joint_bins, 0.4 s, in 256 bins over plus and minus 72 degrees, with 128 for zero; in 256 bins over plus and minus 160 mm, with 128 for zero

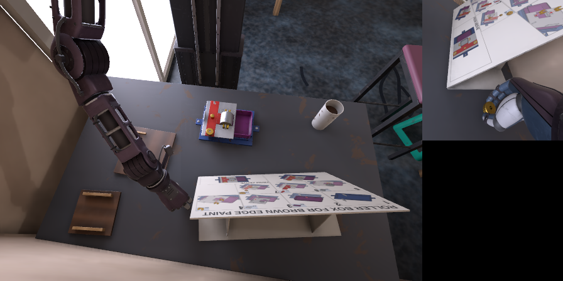R joints 39 16 -79 52 71 -23 -30, 478 -6 26, 0 0 -100, 56 83 0, 17, tips 13 25 104, 20 55 105, 6 55 105, -8 33 51, -17 33 46. Torso joints 902. Base. Camera 575 107 694, -41 -7 -91, -14 99 -1

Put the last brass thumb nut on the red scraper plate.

130 135 129 144 113 121 146 7 127 128 128 128 128 128 128 128 128 128 128 127 128 128 127 128 128 128 128
